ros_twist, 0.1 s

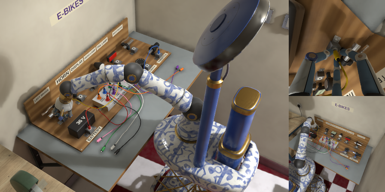R 685 268 63, 37 0 -93, 93 0 37, 21, tips 0 -20 148, 16 9 147, -15 9 147. Base. Camera -315 997 1387, 38 -58 -72, -84 -54 -1

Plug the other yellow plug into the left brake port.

twist: {linear: {x: -0.004, y: -0.004, z: 0.002}, angular: {x: 0.00, y: 0.00, z: 0.00}}
gripper: {position: 0.020}
thumb: {thumb_x: 0.000, thumb_y: 0.014, thumb_z: -0.004}
index: {index_x: 0.000, index_y: 0.000, index_z: 0.000}
middle: {middle_x: 0.000, middle_y: 0.000, middle_z: 0.000}
cmd_vel: {linear: {x: 0.000, y: 0.000}, angular: {z: 0.00}}
